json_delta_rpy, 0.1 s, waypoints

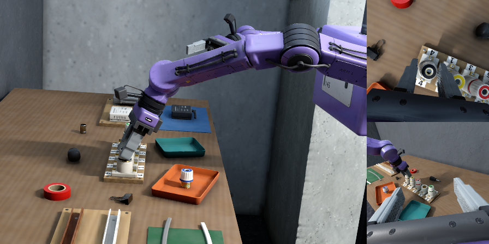R 474 -235 1065, 82 54 -16, 56 -82 13, 94. L 726 117 878, 43 2 -90, 5 -100 0, 38. Camera 864 1572 1412, -18 -94 -29, -98 17 7

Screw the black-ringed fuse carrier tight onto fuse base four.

{"right": {"position": {"x": 0.0, "y": 0.1, "z": 0.0}}, "left": {"position": {"x": 0.3, "y": -1.0, "z": 1.0}, "rotation": {"roll": 0.2, "pitch": -0.6, "yaw": 34.3}}}
